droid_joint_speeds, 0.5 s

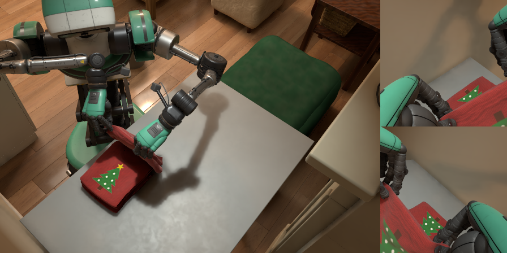R joints 141 21 -94 119 79 -95 128, 465 32 983, 21 19 -96, 88 -47 10, 1, tips 13 38 124, 22 52 126, 3 56 126, -12 44 120, -28 49 110. L joints 99 51 -58 93 109 -73 -14, 573 124 988, -6 -25 -97, -52 84 -18, 2, tips 19 -36 124, 22 -53 126, 6 -52 126, -12 -48 122, -28 -49 109. Torso joints 126. Base. Camera 1144 99 1952, -54 17 -83, 23 97 5

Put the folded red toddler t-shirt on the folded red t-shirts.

[-0.09, 0.11, -0.10, -0.03, -0.05, 0.02, -0.03, 1.00, 0.000, 0.000, 0.000, 0.000, 0.000, 0.000, 0.000, 0.000, 0.000, 0.000, 0.000, 0.000, 0.000, 0.000, 0.000, 0.01, -0.22, -0.09, -0.20, -0.12, 0.02, 0.01, 1.00, 0.000, 0.000, 0.000, 0.000, 0.000, 0.000, 0.000, 0.000, 0.000, 0.000, 0.000, 0.000, 0.000, 0.000, 0.000, 0.000, 0.000, 0.000, 0.000]
